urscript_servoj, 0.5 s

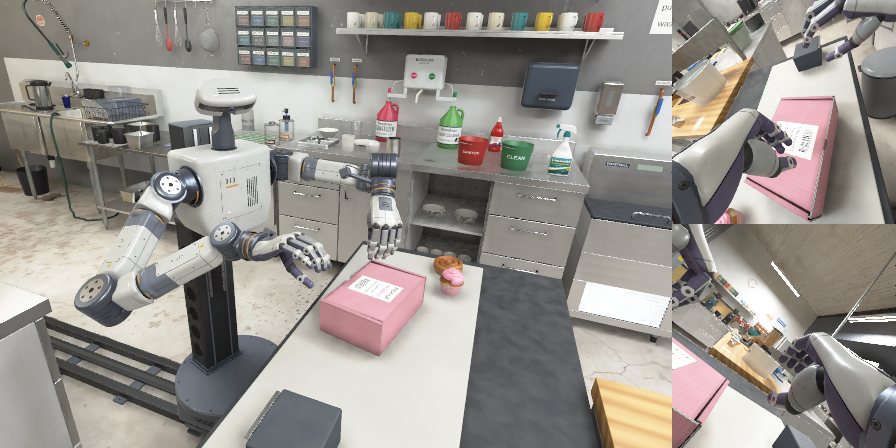R joints 40 51 -32 122 5 -45 48, 635 -215 1055, 83 9 -55, 52 20 83, 47, tips 15 16 125, 22 79 126, 4 79 126, -12 77 122, -28 82 110. L joints 86 23 -64 80 81 -73 14, 628 4 1025, -7 -13 -99, -73 68 -4, 16, tips 15 -33 126, 21 -66 129, 3 -61 128, -13 -62 125, -30 -63 112. Torso joints 599. Camera 1129 -775 1484, -57 72 -39, 77 63 3
servoj([0.6947, 0.8827, -0.5585, 2.1332, 0.0891, -0.7845, 0.8321]) # right
rq_move(129) # right
set_thumb([0.015, 0.016, 0.125]) # right
set_index([0.022, 0.079, 0.126]) # right
set_middle([0.004, 0.079, 0.126]) # right
set_ring([-0.012, 0.077, 0.122]) # right
set_little([-0.028, 0.082, 0.110]) # right
servoj([1.5086, 0.4052, -1.1225, 1.4049, 1.4147, -1.2804, 0.2467]) # left
rq_move(213) # left
set_thumb([0.015, -0.033, 0.126]) # left
set_index([0.021, -0.066, 0.129]) # left
set_middle([0.003, -0.061, 0.128]) # left
set_ring([-0.013, -0.062, 0.125]) # left
set_little([-0.030, -0.063, 0.112]) # left
set_torso([0.599])

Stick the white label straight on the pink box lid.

servoj([0.6957, 0.8826, -0.5587, 2.1325, 0.0901, -0.7848, 0.8318]) # right
rq_move(0) # right
set_thumb([0.015, -0.012, 0.123]) # right
set_index([0.021, 0.105, 0.124]) # right
set_middle([0.004, 0.106, 0.125]) # right
set_ring([-0.012, 0.106, 0.122]) # right
set_little([-0.028, 0.104, 0.102]) # right
servoj([1.4118, 0.7136, -1.0088, 1.7221, 1.3782, -1.0645, 0.3535]) # left
rq_move(0) # left
set_thumb([0.015, 0.012, 0.123]) # left
set_index([0.021, -0.106, 0.124]) # left
set_middle([0.004, -0.107, 0.125]) # left
set_ring([-0.013, -0.107, 0.121]) # left
set_little([-0.028, -0.104, 0.103]) # left
